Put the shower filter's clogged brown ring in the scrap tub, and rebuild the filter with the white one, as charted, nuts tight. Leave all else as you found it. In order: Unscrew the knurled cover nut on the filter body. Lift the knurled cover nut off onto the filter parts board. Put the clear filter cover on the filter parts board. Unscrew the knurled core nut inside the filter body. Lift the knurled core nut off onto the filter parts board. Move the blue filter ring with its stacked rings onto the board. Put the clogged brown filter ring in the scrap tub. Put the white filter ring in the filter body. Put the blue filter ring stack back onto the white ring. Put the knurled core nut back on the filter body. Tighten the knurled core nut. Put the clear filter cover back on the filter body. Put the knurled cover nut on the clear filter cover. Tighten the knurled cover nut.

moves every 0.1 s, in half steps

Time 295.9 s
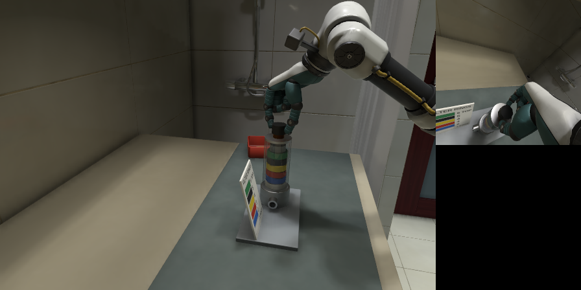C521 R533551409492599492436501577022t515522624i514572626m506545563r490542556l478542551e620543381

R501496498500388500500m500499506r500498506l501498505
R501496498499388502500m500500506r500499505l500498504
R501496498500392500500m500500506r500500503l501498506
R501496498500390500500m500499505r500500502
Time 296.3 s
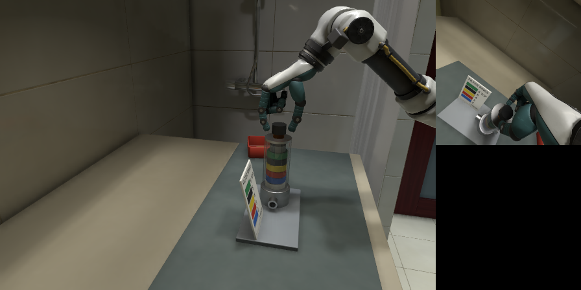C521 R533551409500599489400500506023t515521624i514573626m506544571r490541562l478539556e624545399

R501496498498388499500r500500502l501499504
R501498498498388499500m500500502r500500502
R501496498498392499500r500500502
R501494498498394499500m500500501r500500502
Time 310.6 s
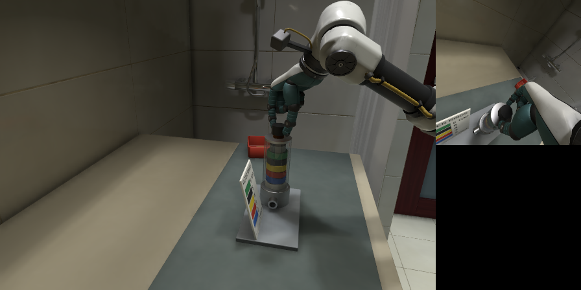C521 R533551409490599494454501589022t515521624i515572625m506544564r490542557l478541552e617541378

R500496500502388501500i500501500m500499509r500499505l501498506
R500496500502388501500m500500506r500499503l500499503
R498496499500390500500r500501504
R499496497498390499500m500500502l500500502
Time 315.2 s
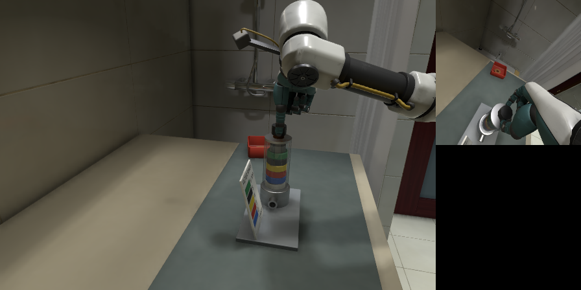C521 R533551409489599503527500596019t512523624i516570625m507545563r490542556l478541551e607529375

R503498499500406500500t501497500i500502500m500499504r500500503l500499503
R504496499502392501500t502499500i500502500m500498507r500499503
R504496501502388501500m500498508r500499507l501498506
R502496501500386500500m500500506l500500504
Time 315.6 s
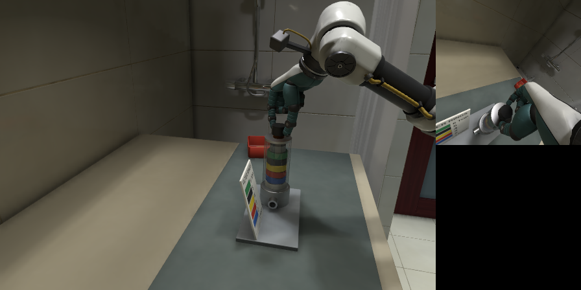C521 R533551409490599494455500589022t514521624i515572625m507543569r490541560l478540554e619542379

R498496499500388500500m499501505l500500503
R498496499500390500500r500500502l500500502
R500496500499390502500r500500502
R501496498497392501500m500500501
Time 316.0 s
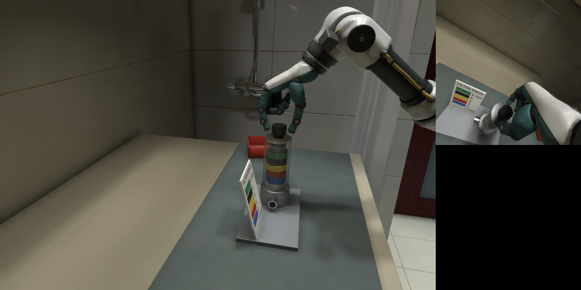C521 R533551409497599489404500529023t514521624i516573625m506543574r490540564l478540558e624546396

R501496498498402499500r500500502l501500501
R501494498500440500500
hold
Rl500499501
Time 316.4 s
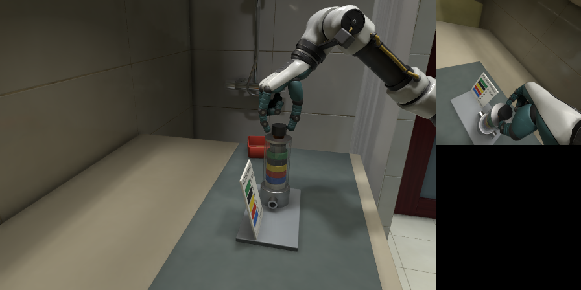C521 R533551409502599489401500483023t514521624i516573625m506543574r490540566l479540559e623542407

R503496497498500499500
hold
hold
hold
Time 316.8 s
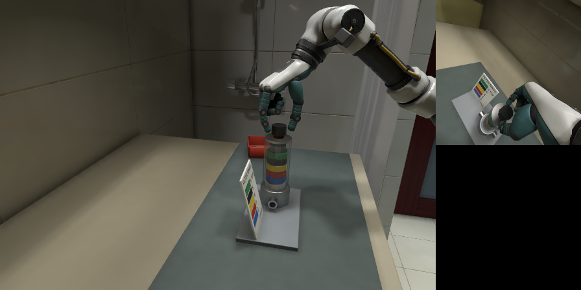C521 R533551409502599488401500483023t514520624i516573625m506543574r490540566l479539560e623542408

Rt500502500
Rt500505500i499496500
hold
Rt501505500i500495500
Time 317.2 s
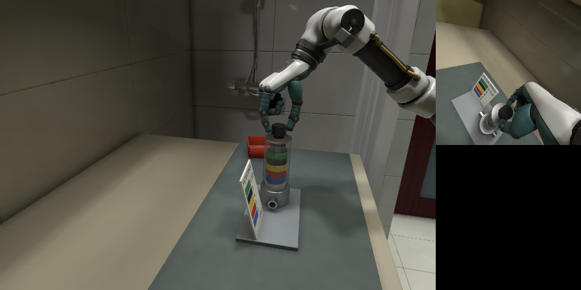C521 R533551409502599488401500483017t515525624i515570625m506543574r490540566l479539560e623542408

Rt500505500i500495500
Ri500495500
Rt500501500i500498500
Rt502513496i502487496m500500498r500500498l500501499
Rt503525491i504476491m500500497r500500497l501500497
Rt504531488i505470488m500500497
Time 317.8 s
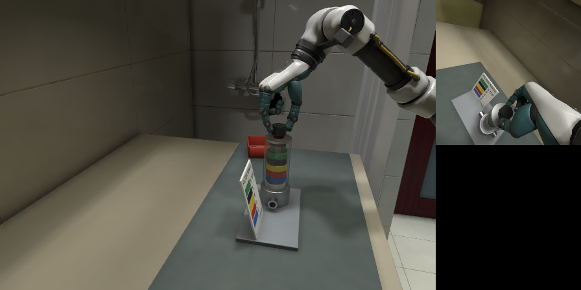C521 R533551409502599488401500483012t515528624i516566625m506543572r491540564l479539558e623542408

Rm500500497r500500497l501501497
R503496499500508500500m500500497r500500497l501500497
R502496501500518500500m500500497
R502496501502526501500m500500497r499500497l500500498
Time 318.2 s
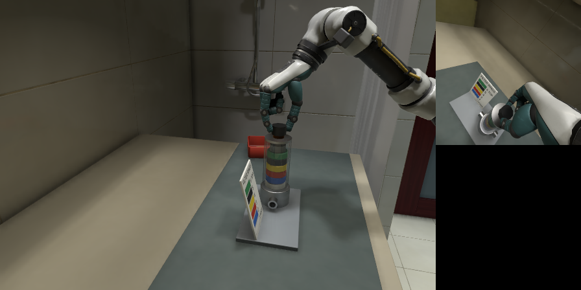C521 R533551409501599488400500491012t514528624i515566625m506543568r491540561l480539555e624543407

R503496499502528501500
R503496499500522500500t505530488m500500497r500500497l500500498
hold
R502496501m500500497r500501498l500501498
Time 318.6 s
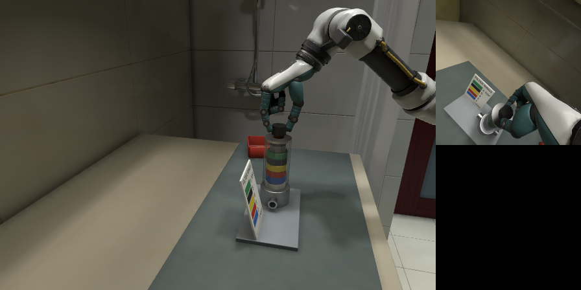C521 R533551409500599488400500503012t513528624i516566625m506543565r491540558l479539552e624544404

hold
hold
R502496501502506501500t507530488m500501499r500501499l500501499
R502496501502514501500
R503496499500520500500
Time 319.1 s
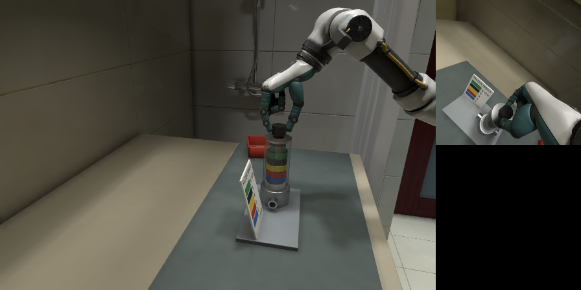C521 R533551409499599488400500507012t513528624i516566625m506544563r490542557l478541551e624545402

R503496499500522500500m500501499r499501499l500501500
R502496501500518500500
hold
hold
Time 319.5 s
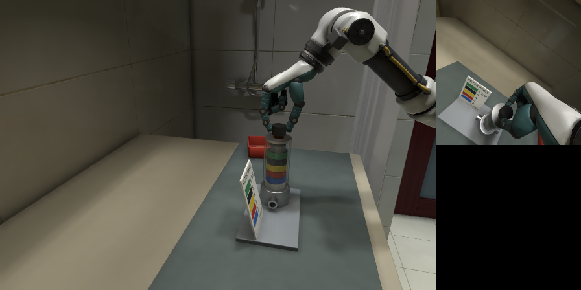C521 R533551409498599488402500518013t512528624i516566625m506545562r490542556l478542551e624545400

R503496499500500500500t509530488r500501500
hold
hold
hold
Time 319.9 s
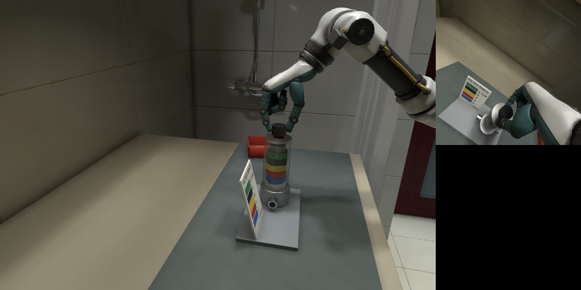C521 R533551409498599488402500517013t513528624i516566625m506545562r490543556l478542551e624545400

R503496497500500500500
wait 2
Rt510530488
Rt509527490i503474490
R503496499t504513497i501488497
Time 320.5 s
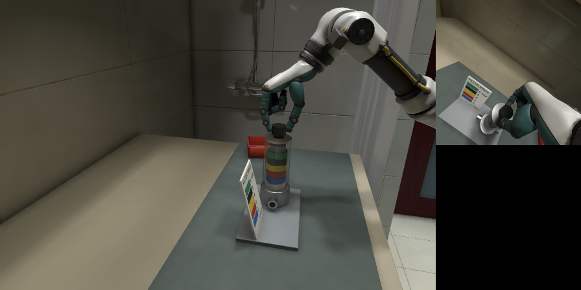C521 R533551409498599487401500517013t513528624i516567625m506545562r490543556l478542551e624545400

R502496501502502501500t499500500i501500500
Rt499497500i501503500
Rt499496500i500504500
R501496498500474500500t500493500i499506500m500499504r500499502l500499501
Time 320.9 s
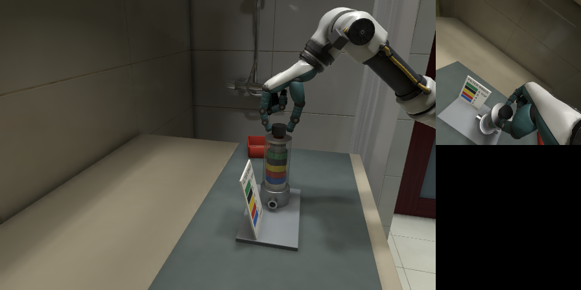C521 R533551409498599488402500518017t513525624i516570625m506545562r490543556l478542551e624545400

R501496498500436500500t502494500i499506500m500499506r500500504l501498505
R500496500500440500500t502497500i499502500r500499504l500499503
R501494498500470500500m500500506r500497505l501498505
Rm500500506r500497504l500500503
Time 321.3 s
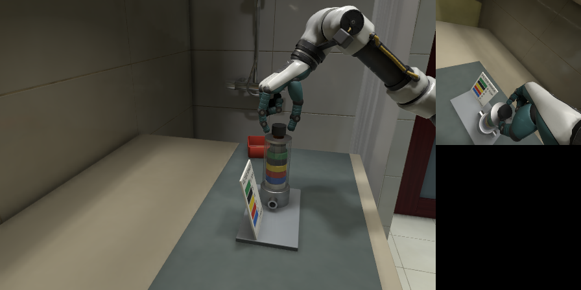C521 R533551410503599488401501484024t514520624i515574625m506544569r490541561l478540555e623542408

Rr500499504
R503496497r500501503l500500502
Rm500500502r500500502
Rr500500502
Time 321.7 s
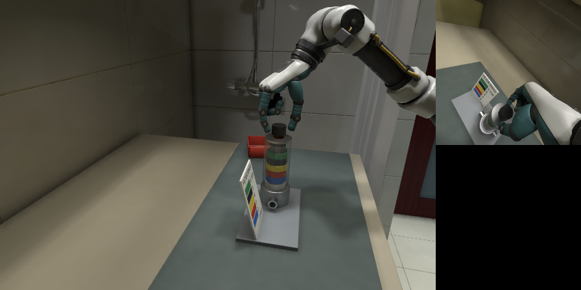C521 R533551409502599488401500483023t514520624i515573625m506544573r490540565l478540558e623542408

Rl501500501
R503496499
Rl501500501
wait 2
Rt501504500i500495500
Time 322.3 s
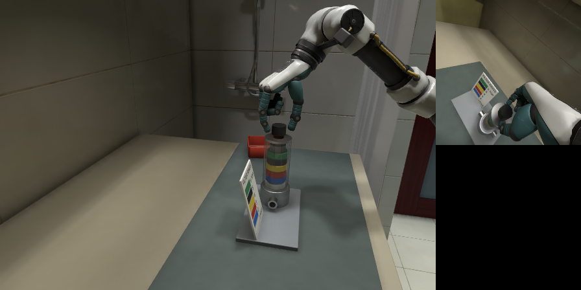C521 R533551410502599488401500483023t514520624i515573625m506544574r490540566l479540559e623542408

hold
Rt501504500i500495500
Rt500504500i500495500
Ri500495500
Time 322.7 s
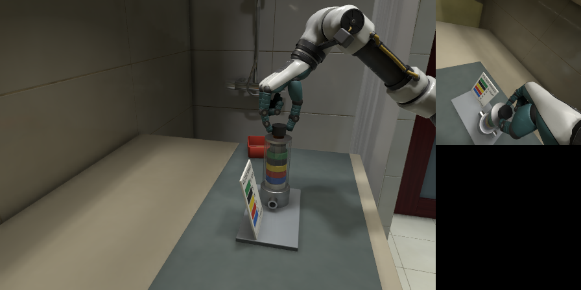C521 R533551410502599488401500483016t515525624i515568626m506544574r490540566l479540559e623542408

Rt500503500i500499500
Rt500504500
Rt501507498i501490497m500500499r500500499
Rt502518494i503478493m500500497r500500497l500500498
Rt503528489i505468487
R503496497500502500500t503528489m500500497r500500497l501500497
R505496497500512500500m500500497r500500497
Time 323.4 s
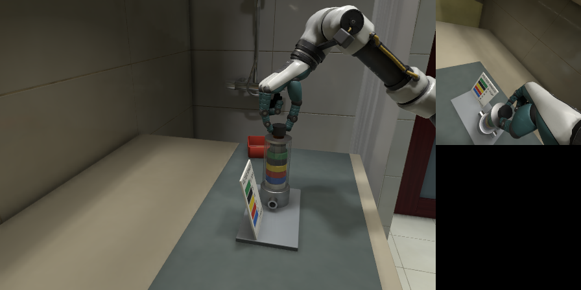C521 R533551410502599488401500484012t515528624i516566625m506544571r490540564l479540557e623542408

R505496497500522500500m500500497r500500497l501500498
R505496497500528500500m500500497r500500497l500500498
R505496497500524500500t504527490m500500497r500500497l500500498
R503496497500514500500
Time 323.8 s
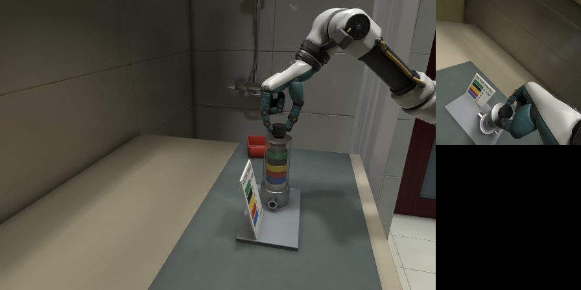C521 R533551409500599488400500501011t512529623i517566625m506544568r490540560l479540555e625544404

R503496499t507527490m500500497r500501497l500501498
hold
Rt508527490m500500497l500501498
R503496499502504501500
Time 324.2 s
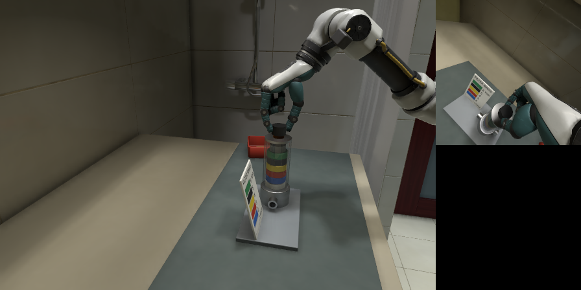C521 R533551409500599488400500503011t512529623i517566625m506544564r490541558l478541552e624544404

R504496499502516501500t509527490m500501498r500501499l500501498
R504496499500528500500
R503496499501532498500
R504496499501530498500t511527490r499501499
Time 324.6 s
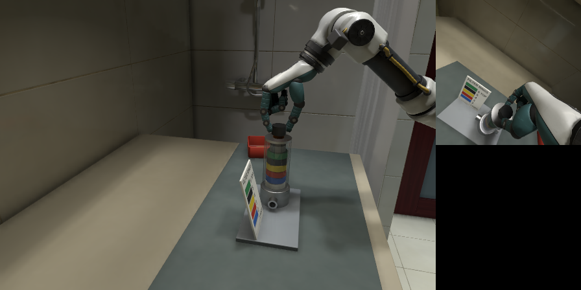C521 R533551409498599488402500521011t511529623i518566625m506545563r490542557l478542551e625546400

R504496499500518500500
hold
Rt512528489r500501499
hold
R503496499503502499500t513528489
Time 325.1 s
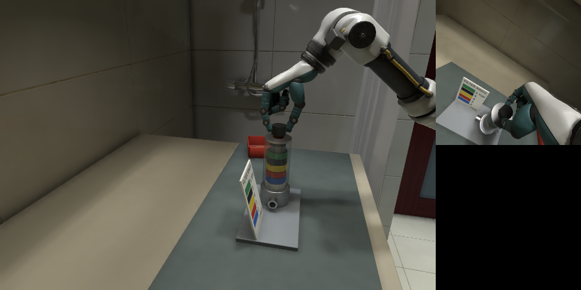C521 R533551409497599488403500526011t511529623i518566625m506545563r490543556l478542551e625546398

R503496499503508499500
R503496499500512500500
R503496499500512500500t514528489
R503496499500512500500
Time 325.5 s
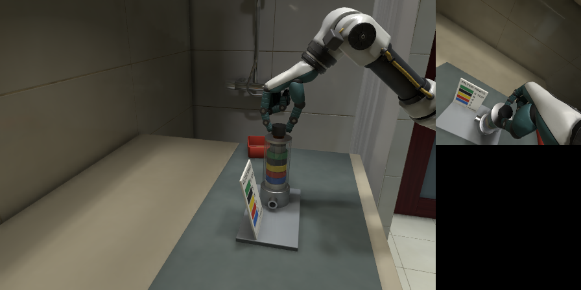C521 R533551409496599489405500531012t512529623i518566625m506545563r490543556l478542551e624546396

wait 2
Rt514529489
hold
R503494497
Rt515529488
hold
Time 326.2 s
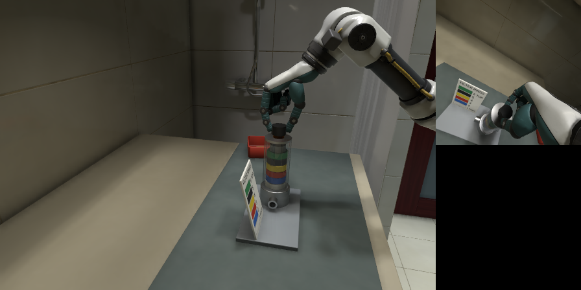C521 R533551410496599489406500534012t513529624i518566625m506545563r490543556l478542551e624546395

hold
Rt511519494i500479493
Rt503505499i500495499
Rt500498500i500501500
R503492499t500496500i501503500
R503478499t501492500i500506500m500500501r500500501l500500501
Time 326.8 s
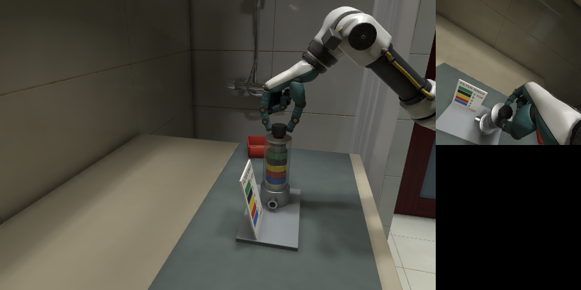C521 R533551409496599489406500534017t512525624i518569626m506545563r490543556l478542551e624546395

R504460499t503480500i499519499m500499505r500498504l500499504
R517442499497498501500t503483500i498520499m500499506r500497505l501497504
R536434499493496502500t502489500i497511499m500500506r500498506l500499504
R561438501486492504500i498501500m500500506
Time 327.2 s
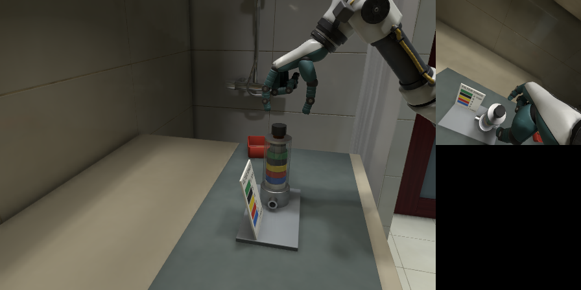C521 R538539409495599485405500533042t515509624i516587625m506544569r490540561l478540555e622544398

R578446505484490505500m500500505l500500502
R572460505486492504500t500501501m500499504r500500502l501500502
R551472500491494501500r500500502
R525486496r500500502l500500502
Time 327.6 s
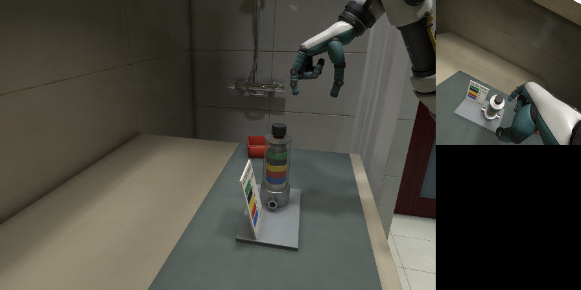C521 R550532411493597477404500528040t515509625i515584625m506543574r490540564l479540557e630545413

Rr500500502l500500502
R499498496
hold
Rl501499501
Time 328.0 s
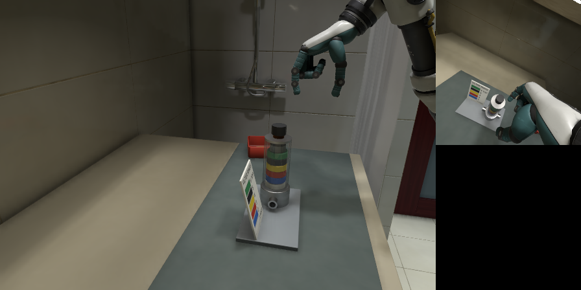C521 R550532410494597477404500527040t515509625i515584625m506543574r490540566l478540559e630545414

hold
hold
hold
hold
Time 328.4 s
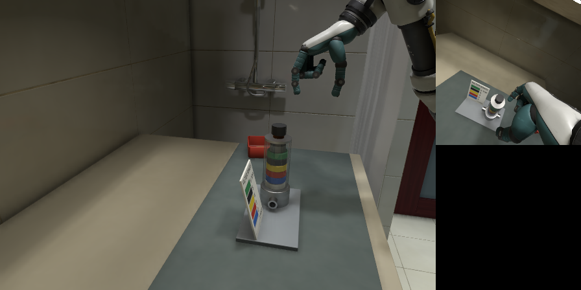C521 R550532410494597476404500527039t515509625i515584625m506543574r490540566l479539560e630545414

hold
hold
hold
hold
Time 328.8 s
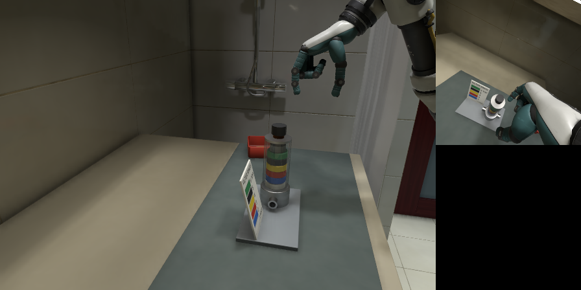C521 R550532410494597476404500527039t515509625i515584625m506543574r490540566l479539560e630545414

done
